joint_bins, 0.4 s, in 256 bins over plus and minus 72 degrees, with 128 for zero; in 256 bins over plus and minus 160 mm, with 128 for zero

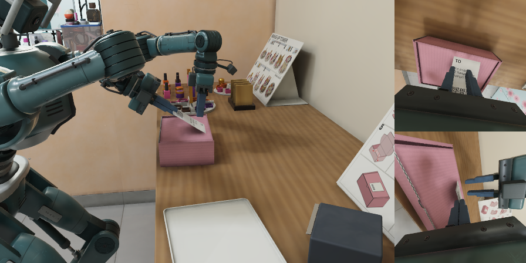R joints 111 7 -103 120 -128 95 26, 444 24 940, 83 -3 -56, 56 -1 83, 0. L joints 100 8 -88 60 103 -103 -129, 525 35 929, -14 1 -99, -3 -100 -1, 26. Torso joints 265. Base. Camera 434 -979 1259, 7 93 -36, 100 -9 -3

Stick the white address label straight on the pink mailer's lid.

123 124 122 132 122 131 137 0 122 127 127 131 124 134 130 60 128 128 128 128
